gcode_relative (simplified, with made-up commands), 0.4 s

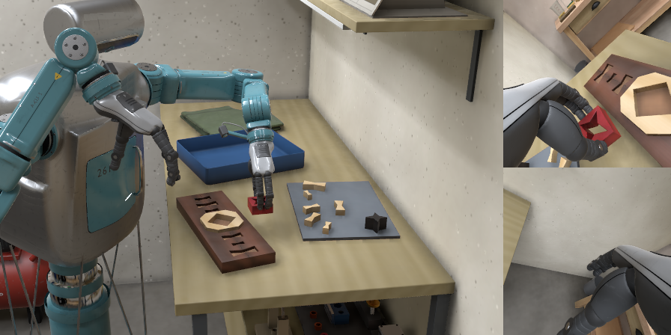R 462 -329 1154, 0 0 -100, 100 0 0, 96, tips 15 -12 123, 21 106 124, 4 106 125. L 477 135 903, 1 -1 -100, -60 80 -2, 46, tips 15 -15 124, 21 -76 125, 4 -77 125. Base. Camera 1051 -1198 1588, -38 84 -38, 91 41 1

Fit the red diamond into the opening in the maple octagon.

T2 G91 G1 X-35.3 Y-24.6 Z0.5 A0.0 B0.1 C-15.9 S31.5
